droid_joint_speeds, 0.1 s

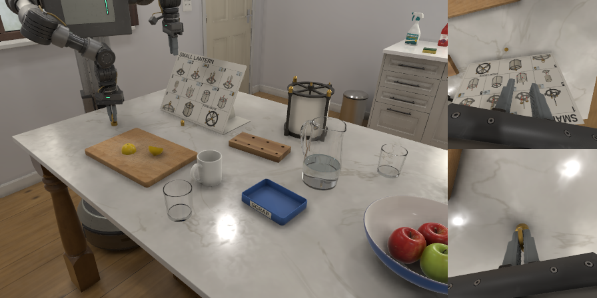R joints 80 -6 -122 94 -60 -12 31, 391 -2 33, 0 0 -100, -36 -93 0, 7. L joints 120 40 -118 124 -72 14 -98, 447 283 309, -1 1 -100, -100 -4 0, 28. Torso joints 935. Base. Camera 1821 -130 622, -79 37 -48, 43 90 0

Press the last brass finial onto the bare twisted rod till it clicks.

[0.13, 0.10, 0.14, 0.25, -0.07, -0.03, 0.19, 1.00, -0.32, -0.08, -0.07, -0.27, 0.10, -0.25, 0.08, 0.65, 0.000, 0.000, 0.000, 0.00]
